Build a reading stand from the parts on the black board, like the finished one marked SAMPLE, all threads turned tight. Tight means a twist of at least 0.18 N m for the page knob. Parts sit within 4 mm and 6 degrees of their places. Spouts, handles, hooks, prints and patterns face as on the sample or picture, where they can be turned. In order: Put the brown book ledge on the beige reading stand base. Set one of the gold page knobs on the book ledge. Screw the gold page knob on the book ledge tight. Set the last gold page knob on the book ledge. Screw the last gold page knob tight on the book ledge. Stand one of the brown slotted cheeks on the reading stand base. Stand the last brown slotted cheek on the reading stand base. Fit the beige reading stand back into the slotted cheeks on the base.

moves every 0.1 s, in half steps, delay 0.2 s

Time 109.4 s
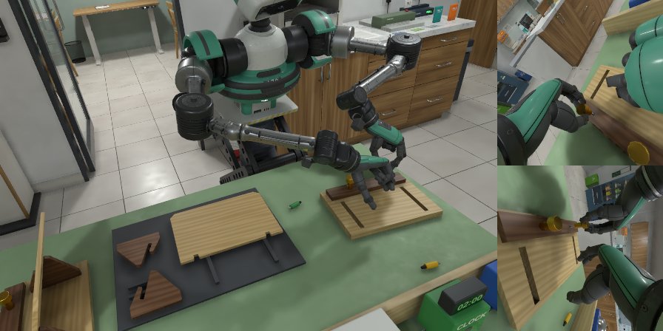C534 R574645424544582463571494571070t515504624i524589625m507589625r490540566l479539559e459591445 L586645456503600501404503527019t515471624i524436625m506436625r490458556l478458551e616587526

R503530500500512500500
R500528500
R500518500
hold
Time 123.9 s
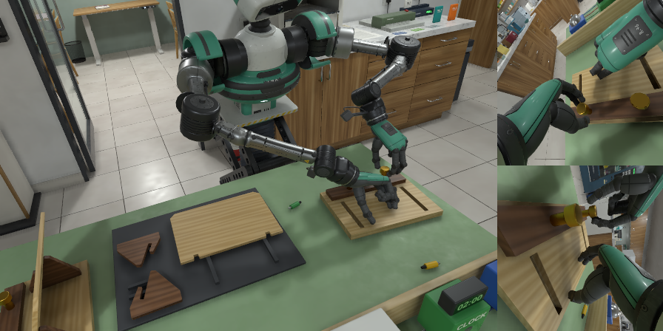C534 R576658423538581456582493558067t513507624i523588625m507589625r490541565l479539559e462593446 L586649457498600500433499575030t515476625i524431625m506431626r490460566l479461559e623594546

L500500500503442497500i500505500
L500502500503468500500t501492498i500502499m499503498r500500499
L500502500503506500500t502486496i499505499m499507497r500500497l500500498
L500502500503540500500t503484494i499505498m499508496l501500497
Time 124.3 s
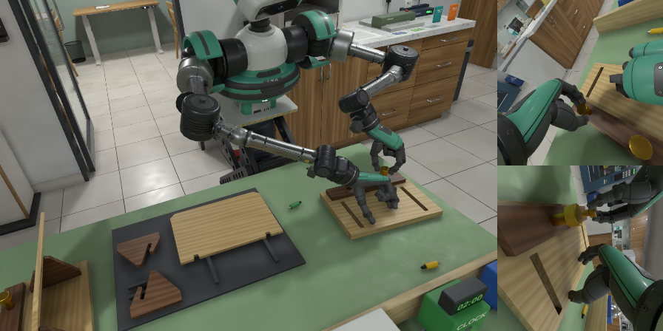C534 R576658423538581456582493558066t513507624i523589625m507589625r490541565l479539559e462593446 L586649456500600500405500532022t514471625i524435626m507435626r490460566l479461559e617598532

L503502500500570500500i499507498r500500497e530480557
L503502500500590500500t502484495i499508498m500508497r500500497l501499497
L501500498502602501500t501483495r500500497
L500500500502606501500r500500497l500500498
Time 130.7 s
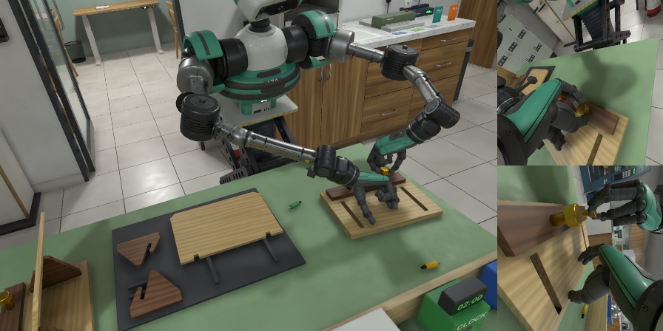C534 R576658423538581456582493558067t513507624i523589625m507589625r490541565l479539559e462593446 L586649456499600500591502459022t514472624i523435625m505435625r490458556l478458550e614595524

Lt500501499i500498500
Li500500501
Li500501500
L501500498500494500500
L501500498500474500500e516494522
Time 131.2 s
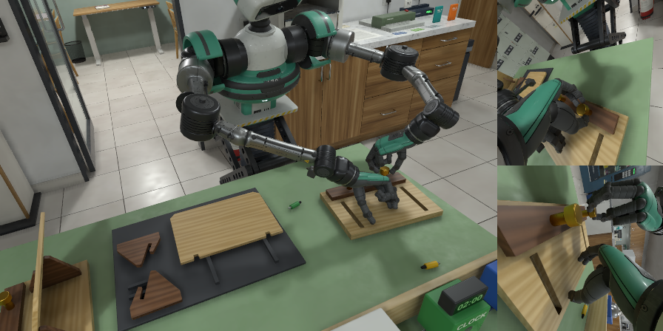C534 R576658423538581456582493557067t513507624i523589625m507589625r490541565l479539559e462593446 L586649456499600501590501457027t515473624i523431625m506432625r490459557l478458550e613595523

L501502498500450500500t500501501i500499500m500499500r500500501l500501501
L502502501498426499500r500500502l501502502
L502502501500410500500t500501501r500501506l501502505
L502498501499398502500t500501500i500499500m501500500e538492591
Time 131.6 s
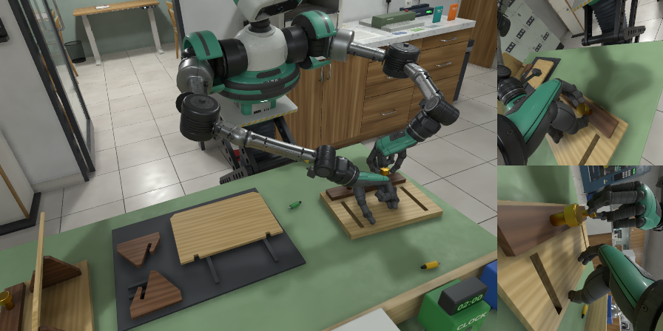C534 R576658423538581456582493558067t513507624i523589625m507589625r490541565l479539559e462593446 L586649456500600501598501481027t515474624i523432625m506431625r490459557l478459551e616594527

L500500500499394502500m501500500r500501503
L500500500497398500500r500500502l500500502
L500500500498402499500r500500502
L498500499499408502500l500500502
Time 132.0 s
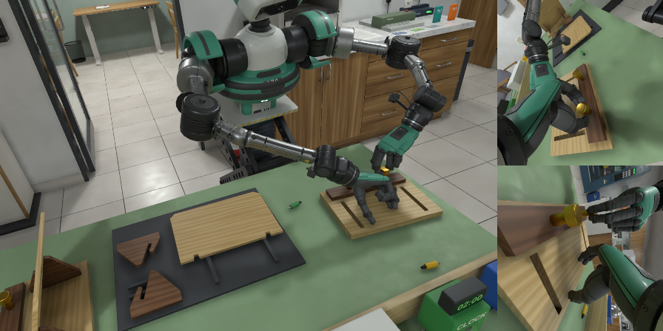C534 R576658423538581456582493558067t513507624i523589625m507589625r490541565l479539559e462593446 L586649456500600501585500552029t515475624i523431625m506431625r490460562l479461556e623593545

L498500499499414502500r500500502l500500502
L498502499500416500500r500500502
L498500499500412500500l500500502e496528505
L500500497500406500500e492546491
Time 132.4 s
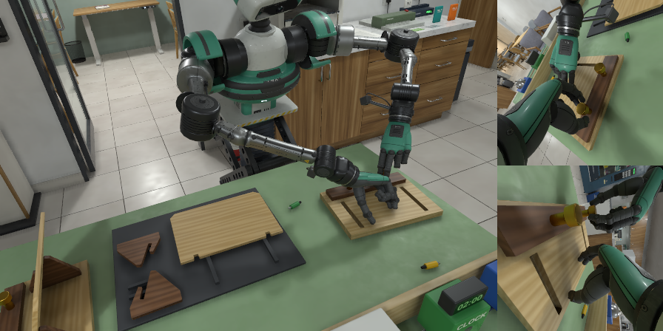C534 R576658423538581456582493558067t513507624i523589625m507589625r490541565l479539559e462593446 L586650457500600501536499593029t515475624i523431625m507431625r490460565l478461558e626590556

L501502498500398500500
L503500497498392499500
L501500496498390499500l501500500
L500500497501394498500t500498500i500502500m500503500e469522410
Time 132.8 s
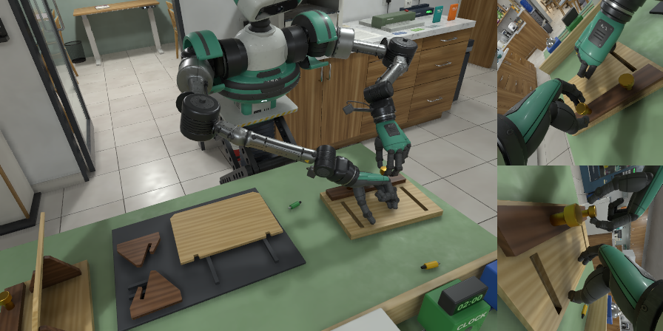C534 R576658423538581456582493558067t513507624i523589625m507589625r490541565l479539559e462593446 L586650457499600501467499594029t515475624i523431625m507431625r490460566l478461559e625597554

L500502500503404500500t500496500i500504500m500505500
L500500500503420500500
L500502500503442500500t500497500i500504500m500504500e471516448
L500502500504468498500t501500500i500499500m500501500
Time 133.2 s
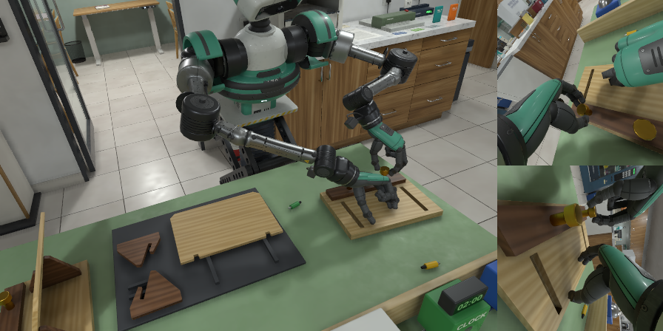C534 R576658423538581456582493558067t513507624i523589625m507589625r490541565l479539559e462593446 L586649456499600499416499555026t515474624i523433625m507433625r490460566l479461559e619602538

L500502500504506498500t501494498i500502499m500504498r500500499l500500499
L500502500501540498500t502486496i499505498m499507497r500500497l500500497
L501502498500570500500t502483495i499508498m499509496e532476557
L501500498502590501500r500500497
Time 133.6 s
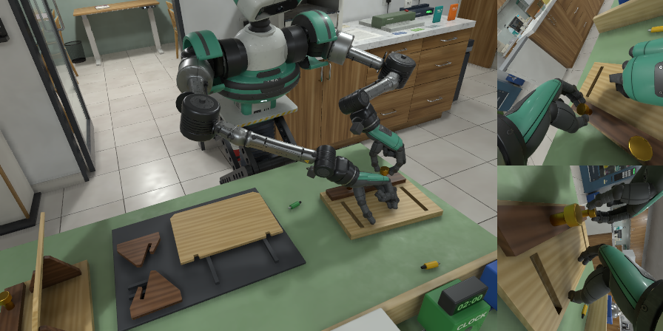C534 R576658423538581456582493558067t513507624i523589625m507589625r490541565l479539559e462593446 L586650456500600501408499538021t515471624i523435625m507436625r490460565l479461559e615604532

L503500500502602501500m500507497r500500497l501499498
L502500501499606502500t500484495l501499498
L502500501499606502500i499507498r500500497l501499498
L500500500499602502500i499508498r500500497l500500498e514472551
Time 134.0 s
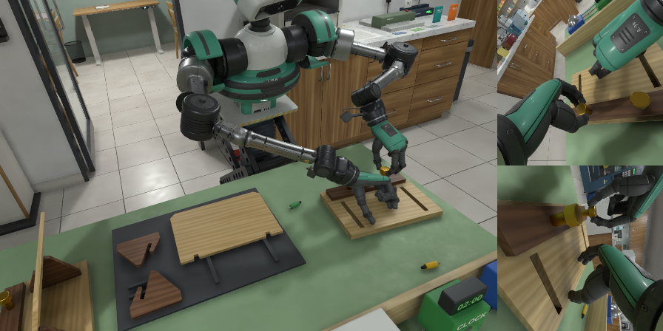C534 R576658423538581456582493558067t513507624i523589625m507589625r490541565l479539559e462593446 L586650457500600501451499587019t516470624i523435625m506437624r490460562l479460556e622599546

L501500498499596502500
L501500498500590503500t500485496r500499497l500500498e505480510
L501500498502588501500
L501500498500588500500
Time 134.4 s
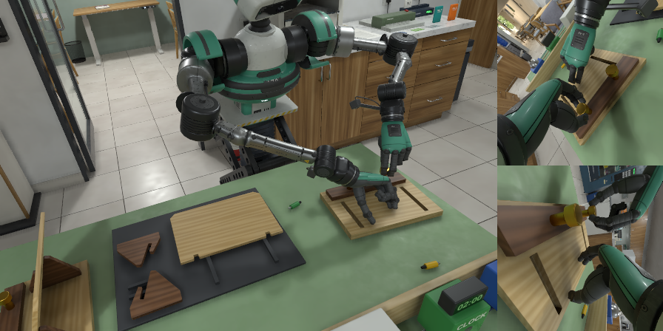C534 R576658423538581456582493558067t513507624i523589625m507589625r490541565l479539559e462593446 L586650457500600500521500598019t515470623i523435625m506436625r490460559l479460553e625594557

L501500498500590500500r499499499l500499499
L503500500500598500500
L501500498502606501500
L501500498502608501500m500508497r500499499l500499499e471510411
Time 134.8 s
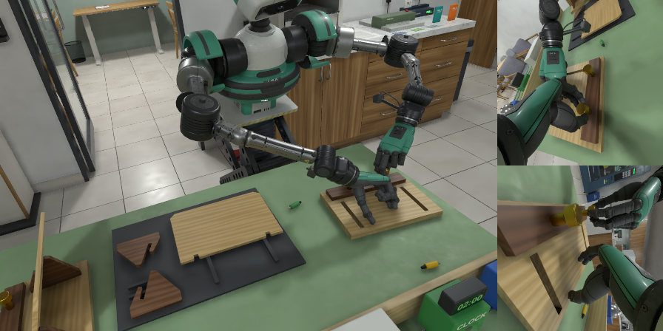C534 R576658423538581456582493558067t513507624i523589625m507589625r490541565l479539559e462593446 L586650456500600500576500565019t515470624i523435625m506436625r490459557l479459552e625594552

L501500498500606500500
L500500500500596500500
L500500500500580500500t500490497i499506498m500506498e466490429
L500500500500558500500t500497499i500501499m500502499
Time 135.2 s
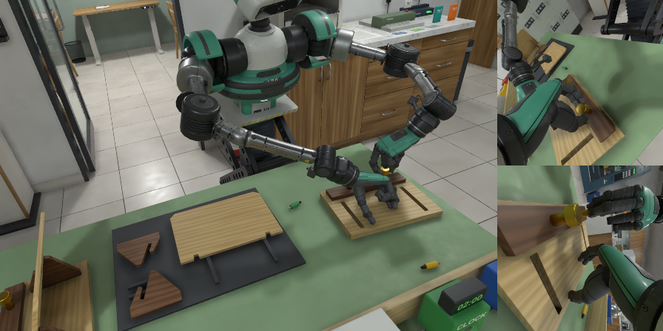C534 R576658423538581456582493558067t513507624i523589625m507589625r490541565l479539559e462593446 L586650456499600500600501494019t515470624i523435625m506436625r490458556l478458551e619597535

L500500500501532498500t501500500i500499500m500499500
L501500498501494498500t500501500i500498500m500498500
L501500498500458500500t500501500i500497501m500497500
L502500501500428500500t500502500i500497500m500497500e536500563
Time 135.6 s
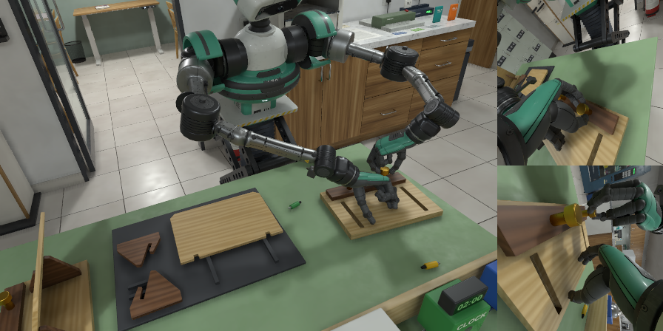C534 R576658423538581456582493558067t513507624i523589625m507589625r490541565l479539559e462593446 L586649456499600500592501460022t515472624i523434625m506435625r490458556l478458551e613595524

L502502501500410500500
L502502501500398500500t500502500i500499500r500501501l500501501
L502500501499394502500t500502500r500503503l501502504e535486594
L500498500497394500500m500499500r500502506l500501503
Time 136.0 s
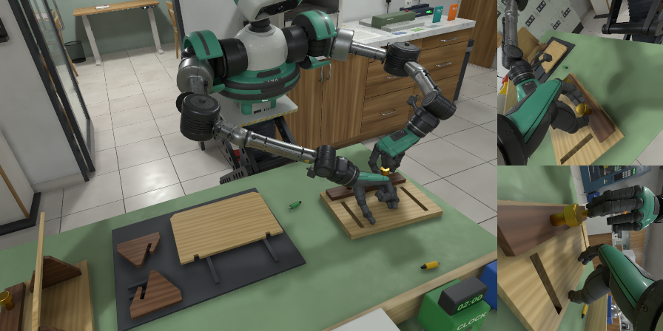C534 R576658423538581456582493558067t513507624i523589625m507589625r490541565l479539559e462593446 L586650456500600501599500514027t515473624i523431625m506432625r490458556l478458551e619596535

L500500500497396500500l501502506
L498500499499404502500t500501500r500500503l500501503
L497498500499410502500r500500502l500500503
L497500500500412500500r500500502l500500502e500508521
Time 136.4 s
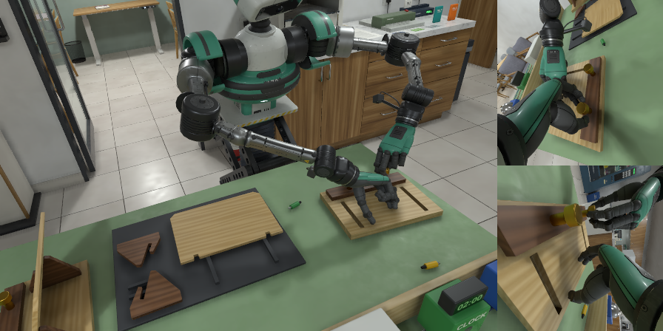C534 R576658423538581456582493558067t513507624i523589625m507589625r490541565l479539559e462593446 L587650456500600501569499573029t515475624i523431625m506431625r490460561l478460555e625592552

L498500499500410500500r500500502l501501502e495532506
L500502497498404499500r500500502l501501502
L500502497498398499500r500500502
L500500497500394500500
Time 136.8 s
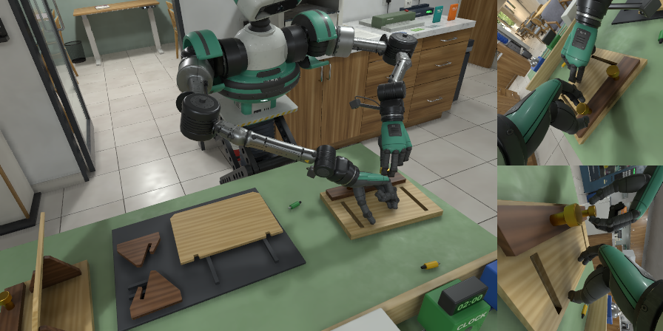C534 R576658423538581456582493558067t513507624i523589625m507589625r490541565l479539559e462593446 L586650457499600501502499600029t515475624i523431625m506431625r490460564l479461559e625594557

L500500497500392500500
L500500497501394498500t500497500i500504500m500503500
L501502498501406498500t500496500i500505500m500504500
L500502500501422498500i500505500m500504500r500500501e465520430
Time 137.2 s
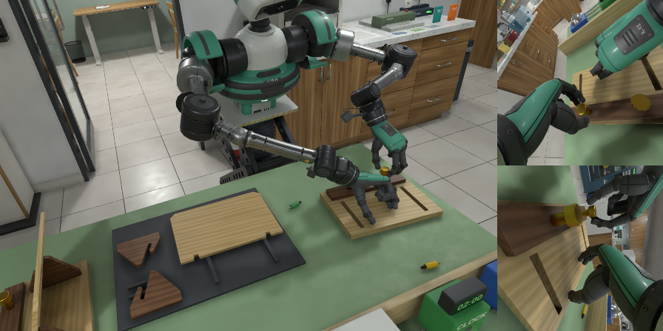C534 R576658423538581456582493558067t513507624i523589625m507589625r490541565l479539559e462593446 L586650456499600500432499573029t515475624i523431625m506431625r490460565l479461559e622601546

L500502500503444500500t500501500i500501500
L500502500504472498500t501496499i500502499m500501499r500499500
L500502500503510500500t502489497i499505498m500504498r500500497l500500498
L500500500502544501500l501500497
